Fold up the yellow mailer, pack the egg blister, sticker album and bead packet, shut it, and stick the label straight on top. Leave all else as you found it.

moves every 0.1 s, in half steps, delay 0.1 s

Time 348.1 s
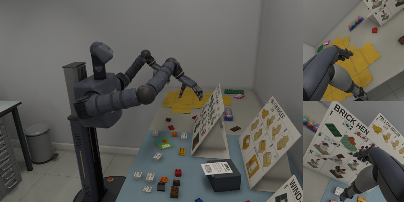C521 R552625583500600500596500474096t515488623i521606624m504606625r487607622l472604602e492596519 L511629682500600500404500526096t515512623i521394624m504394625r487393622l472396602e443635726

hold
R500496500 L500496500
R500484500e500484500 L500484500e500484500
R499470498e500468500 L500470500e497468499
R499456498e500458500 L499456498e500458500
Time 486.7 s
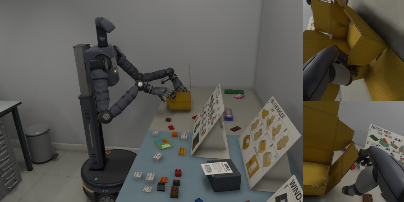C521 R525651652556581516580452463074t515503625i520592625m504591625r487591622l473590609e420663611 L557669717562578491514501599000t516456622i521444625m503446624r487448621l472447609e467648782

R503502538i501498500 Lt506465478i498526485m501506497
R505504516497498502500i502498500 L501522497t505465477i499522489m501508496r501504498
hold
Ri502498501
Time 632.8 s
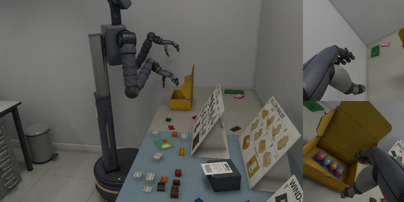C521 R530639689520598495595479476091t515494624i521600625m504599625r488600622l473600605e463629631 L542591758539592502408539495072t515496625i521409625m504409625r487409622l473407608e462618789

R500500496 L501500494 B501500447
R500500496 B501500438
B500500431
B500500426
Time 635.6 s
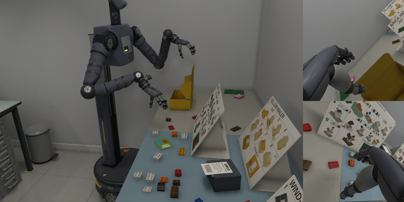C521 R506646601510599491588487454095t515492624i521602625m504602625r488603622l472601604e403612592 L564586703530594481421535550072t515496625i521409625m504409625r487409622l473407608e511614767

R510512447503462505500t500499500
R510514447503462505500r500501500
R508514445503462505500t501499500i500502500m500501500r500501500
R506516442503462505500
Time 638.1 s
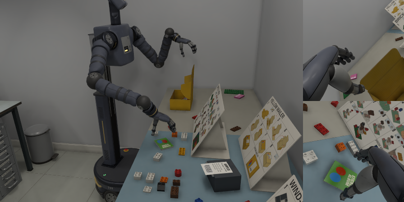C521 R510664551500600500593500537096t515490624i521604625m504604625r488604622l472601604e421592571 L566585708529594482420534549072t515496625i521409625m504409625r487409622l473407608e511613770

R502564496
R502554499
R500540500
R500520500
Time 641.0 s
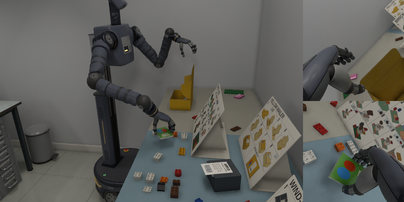C521 R510661550500600500593500537071t515505625i521590625m504591625r488590622l473588609e421592572 L566585708529594482420534549072t515496625i521409625m504409625r487409622l473407608e511613770

hold
hold
R498498501t499515499
hold
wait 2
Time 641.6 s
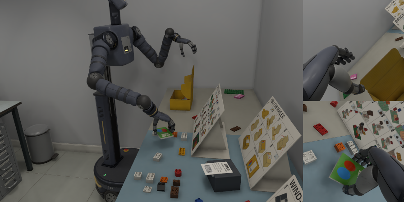C521 R510661550500600500593500537071t514505624i521590625m504591625r488590622l473588609e421592572 L566585708529594482420534549072t515496625i521409625m504409625r487409622l473407608e511613770

R507494534500504500500
R516486568500508500500
R521482591500508500500t501514500
R525480597500510500500e488490496
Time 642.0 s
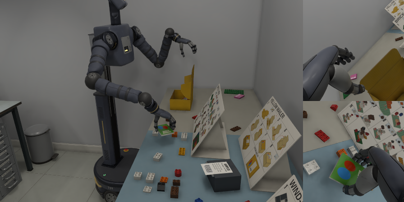C521 R513660559500600500594500533071t514505624i521590625m504591625r488590622l472587609e419592572 L566585708529594482420534549072t515496625i521409625m504409625r487409622l473407608e511613770

R527480604500512500500
R526478599500512500500
R520480589502512499500
R515480580502512499500
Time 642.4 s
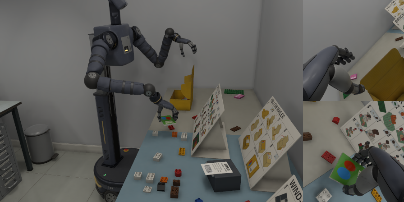C521 R518655581499600499597501526071t514505624i521590625m504591625r488590622l472588609e418591571 L566585708529594482420534549072t515496625i521409625m504409625r487409622l473407608e511613770

R510480585500512500500
R507476595500512500500t502515500
R504472601500512500500
R499472604500512500500
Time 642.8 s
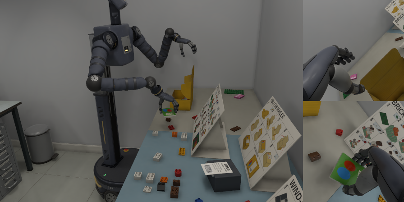C521 R520651600500600499599500517071t515505624i521590625m504591625r488590622l472588609e419596574 L566585708529594482420534549072t515496625i521409625m504409625r487409622l473407608e511613770

R494472605500512500500
R493472603500512500500
R492474601501510502500
R492476604501510502500
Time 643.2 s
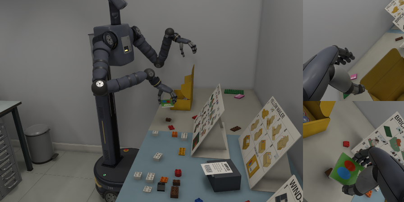C521 R519645622500600499600500508071t516505624i521590625m504591625r488590622l472588609e424605581 L566585708529594482420534549072t515496625i521409625m504409625r487409622l473407608e511613770

R492476604500510500500
R493478606500508500500
R495480606500508500500
R500484606500510500500
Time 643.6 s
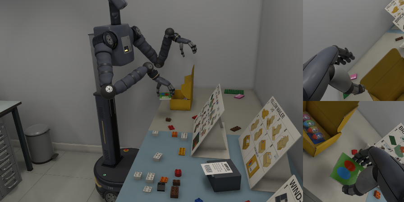C521 R518640644500600500600500501071t516505624i521590625m504591625r488590622l472588609e433615593 L566585708529594482420534549072t515496625i521409625m504409625r487409622l473407608e511613770

R504488606500510500500
R510492607500508500500
R518498604500508500500e560520590
R526502599500510500500e558512589
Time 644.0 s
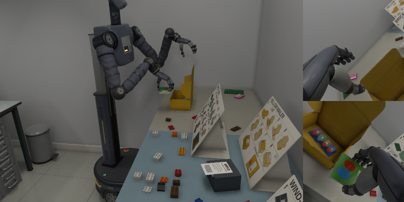C521 R519638667500600500600500494071t516505624i521590625m504591625r488590622l472588609e444623612 L566585708529594482420534549072t515496625i521409625m504409625r487409622l473407608e511613770

R533508588500510500500e549504583
R539516575500508500500t499514500r501498500e540498572
R549524564500508500500e537494564
R560532559502508499500e549484549
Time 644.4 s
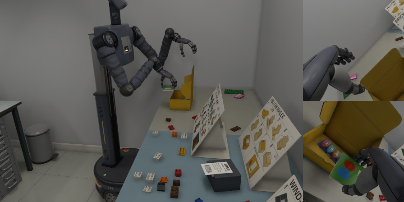C521 R527640685500600499599500487071t515505624i521590625m504591625r488590622l472588609e455624629 L566585708529594482420534549072t515496625i521409625m504409625r487409622l473407608e511613770

R574542548502508499500e569466523
R583548536502508499500e578454508
R580546526502508499500t501515500e572450507
R568538519502506499500e560456510
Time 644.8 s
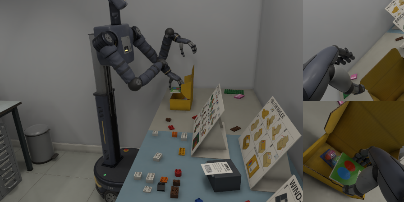C521 R543649695499600500598500480071t514505624i521590625m504591625r488589622l472588609e469618636 L567585708529594482420534549072t515496625i521409625m504409625r487409622l473407608e511613770

R539522509502504499500e535472507
R513506502e512490500
hold
hold
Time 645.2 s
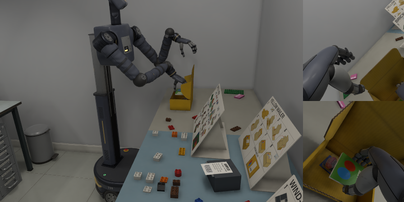C521 R550653697500600500598500478071t515505625i521590625m504591625r488589622l472588609e477612638 L567585708529594482420534549072t515496625i521409625m504409625r487409622l473407608e511613770

hold
hold
R500502500t502515500r499498500
hold
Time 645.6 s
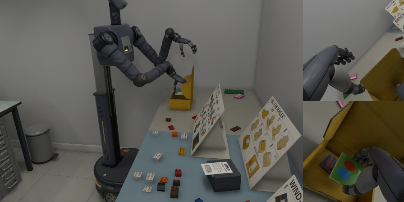C521 R550653697500600500598500478071t515505625i521590625m504591625r488589622l472588609e477612638 L567585708529594482420534549072t515496625i521409625m504409625r487409622l473407608e511613770

R501500497
hold
hold
hold
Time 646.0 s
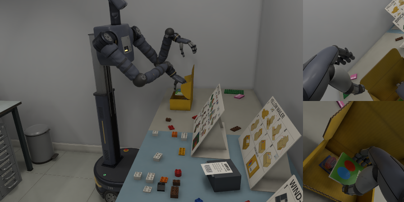C521 R551654697500600500598500478071t516505625i521590625m504591625r488589622l472588609e477612638 L566585708529594482420534549072t515496625i521409625m504409625r487409622l473407608e511613770

R509526499500502500500e512490497
R518552498e521480496
R520560497500504500500e522480501
R516552499e518484506
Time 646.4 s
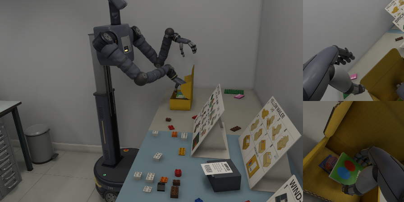C521 R553661696500600500597500477071t516505625i521590625m504591625r488589622l472588609e479610637 L566585708529594482420534549072t515496625i521409625m504409625r487409622l473407608e511613770

R509538499e512488504
R503526498t500511500i499492500m500498500e508492502
Rt500504500i500497500m500499500r500499500
R499504498t500499500i500501500m500501500r500501500l500501500
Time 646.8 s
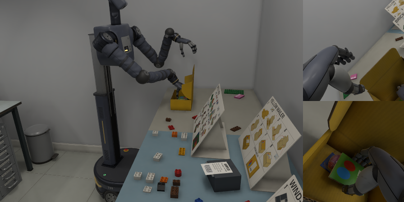C521 R555668696500600500597500476071t516505625i521590625m504591625r487589621l472588609e482607638 L566585708529594482420534549072t515496625i521409625m504409625r487409622l473407608e511613770

R500502500t500498500i500502500m500503500r500502500
R500502500t500497500i500504500m500504500r500503500l500503499
Rt500496500i500504500m500505500r500504500l500504499
Rt500494500i500506500m500507500r500507500l500510496
